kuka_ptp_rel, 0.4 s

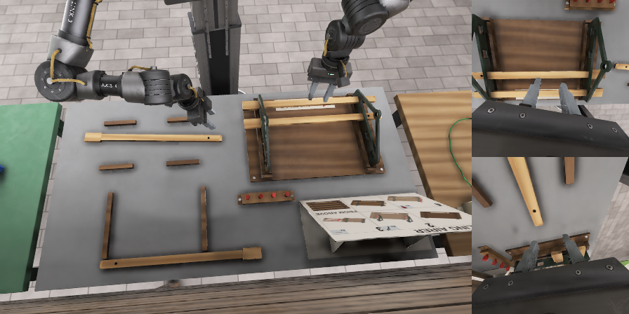R joints 50 37 -78 121 -65 -31 76, 370 -110 105, 8 42 -90, -99 17 0, 48. L joints 102 36 -120 131 -61 -19 -22, 432 226 224, 19 -8 -98, -37 -93 0, 36. Torso joints 886. Base. Camera 828 -149 920, -35 10 -93, 23 97 2

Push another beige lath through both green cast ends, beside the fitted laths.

R: PTP_REL {A1 -7.74, A2 17.67, A3 5.14, A4 2.29, A5 8.03, A6 6.83, A7 -15.50}
L: PTP_REL {A1 0.12, A2 -0.12, A3 0.03, A4 0.11, A5 -0.09, A6 0.07, A7 0.24}
